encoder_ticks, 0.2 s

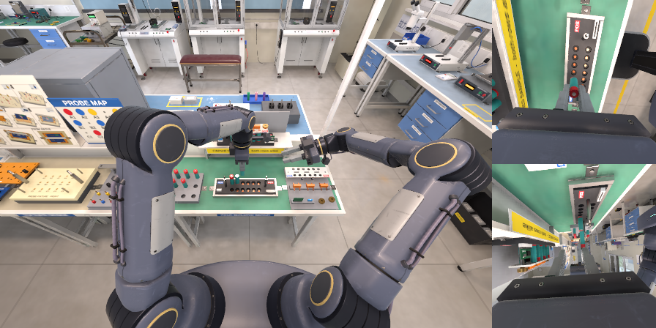R joints 30 45 21 80 31 71 -117, 534 -160 165, 1 91 -42, -100 0 0, 32. L joints -35 46 -13 80 -10 64 120, 504 13 143, 0 0 -100, -100 0 0, 17. Torso joints 537. Base. Head 0 50. Camera 50 -1 696, 64 0 -77, 0 -100 0
2386,2556,2284,2960,2401,2860,716,32,1653,2570,1897,2960,1938,2773,3410,17,537,0,0,2048,2048,2616

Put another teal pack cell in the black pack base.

2386,2556,2284,2960,2401,2860,716,32,1665,2603,1895,2986,1939,2711,3410,0,537,0,0,2048,2047,2616
